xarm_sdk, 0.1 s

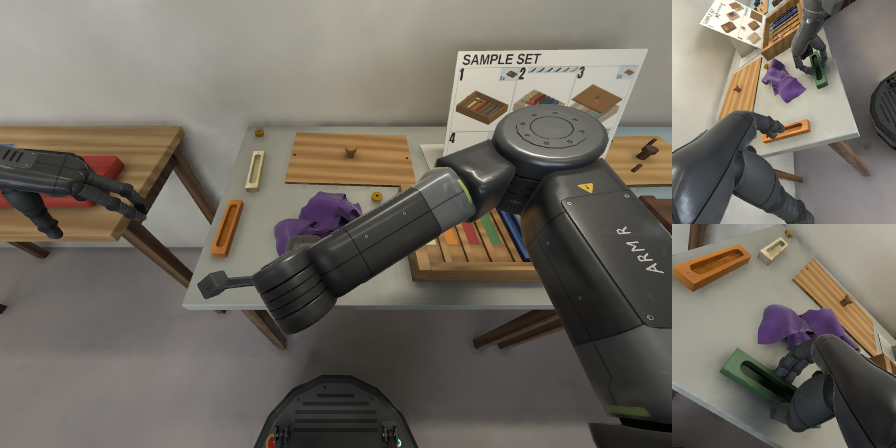R 368 64 21, 0 0 -100, 100 4 0, 27, tips 15 26 124, 24 68 125, 6 68 125, -10 40 64, -21 39 58. L 398 378 154, 0 0 -100, -34 94 0, 96, tips 15 12 123, 23 -106 124, 6 -106 125, -10 -40 66, -21 -38 60. Base. Head 0 43. Camera 161 3 466, 60 0 -80, 0 -100 0
right.set_servo_cartesian([368.3, 63.8, 21.2, 180.0, 0.2, 92.4])
right.set_gripper_position(239)
right.move_thumb(15.2, 25.9, 124.4)
right.move_index(23.8, 68.0, 125.4)
right.move_middle(6.1, 67.9, 125.4)
right.move_ring(-9.7, 39.9, 64.4)
right.move_little(-21.2, 38.8, 58.3)
left.set_servo_cartesian([398.4, 378.1, 154.4, -179.9, -0.1, -159.9])
left.set_gripper_position(850)
left.move_thumb(15.1, 12.3, 123.0)
left.move_index(23.3, -105.6, 124.3)
left.move_middle(6.0, -106.2, 125.3)
left.move_ring(-10.2, -39.9, 66.4)
left.move_little(-21.4, -38.5, 60.1)
base.move(0.0, 0.0, 0.0)
head.move(-0.1, 43.1)

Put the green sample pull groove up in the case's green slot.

right.set_servo_cartesian([368.1, 64.6, 29.2, 180.0, 0.2, 92.4])
right.set_gripper_position(106)
right.move_thumb(16.0, 38.2, 121.8)
right.move_index(23.3, 62.7, 123.9)
right.move_middle(6.1, 62.8, 123.4)
right.move_ring(-9.7, 39.9, 61.4)
right.move_little(-20.0, 38.8, 56.4)
left.set_servo_cartesian([398.5, 377.9, 154.5, -179.9, -0.1, -159.9])
left.move_thumb(15.1, 12.0, 123.1)
left.move_index(22.6, -105.7, 124.2)
left.move_middle(5.5, -106.2, 125.3)
left.move_ring(-10.3, -39.8, 66.8)
left.move_little(-21.0, -38.4, 59.9)
head.move(-0.2, 43.1)
